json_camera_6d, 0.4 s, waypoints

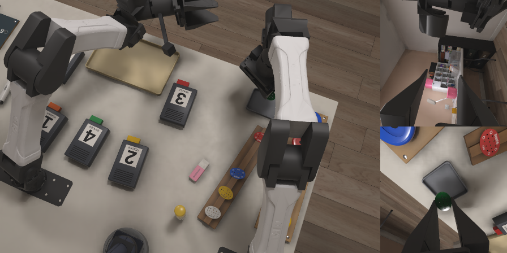R 206 -88 898, -6 25 97, -75 63 -21, 27. L 55 -270 816, 99 -14 -6, 10 23 97, 56. Camera 881, 0 -34 -94
{"right": {"position": [0.206, -0.088, 0.898], "rotation": [0.658, 0.739, -0.145, -0.750, 0.627, -0.209], "gripper": 0.027}, "left": {"position": [0.055, -0.270, 0.816], "rotation": [0.124, 0.961, -0.245, 0.096, 0.234, 0.967], "gripper": 0.056}}

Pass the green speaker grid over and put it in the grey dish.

{"right": {"position": [0.205, -0.080, 0.911], "rotation": [0.663, 0.730, -0.168, -0.747, 0.625, -0.227], "gripper": 0.024}, "left": {"position": [0.055, -0.270, 0.816], "rotation": [0.124, 0.961, -0.246, 0.096, 0.235, 0.967], "gripper": 0.056}}
